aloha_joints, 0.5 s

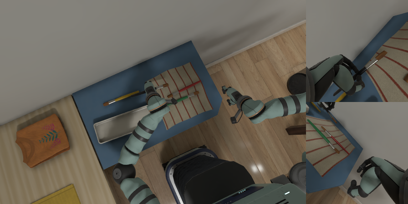R joints 79 79 -78 137 63 -84 113, 466 -211 862, 5 0 -100, 100 0 5, 15, tips 14 20 90, 14 59 91, 5 36 62. L joints 67 35 -45 91 55 -95 85, 640 95 851, 11 0 -99, -99 1 -11, 3, tips 15 -27 89, 15 -48 92, 6 -37 53. Torso joints 177. Base. Camera 425 177 1845, 16 -7 -99, -41 -91 0
[1.167, 0.602, -0.791, 1.584, 0.965, -1.656, 1.482, 0.04, 0.015, -0.027, 0.089, 0.015, -0.048, 0.092, 0.006, -0.037, 0.053, 1.373, 1.386, -1.354, 2.394, 1.104, -1.463, 1.981, 0.19, 0.014, 0.020, 0.090, 0.014, 0.059, 0.091, 0.005, 0.036, 0.062, 0.177, 0.000, 0.000, 0.000]

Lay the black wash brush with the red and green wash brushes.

[1.208, 0.377, -0.860, 1.636, 1.006, -1.965, 1.777, 0.00, 0.015, -0.030, 0.088, 0.016, -0.042, 0.089, 0.006, -0.037, 0.053, 1.375, 1.388, -1.352, 2.396, 1.106, -1.464, 1.980, 0.19, 0.014, 0.020, 0.090, 0.014, 0.059, 0.091, 0.005, 0.036, 0.062, 0.176, 0.000, 0.000, 0.000]
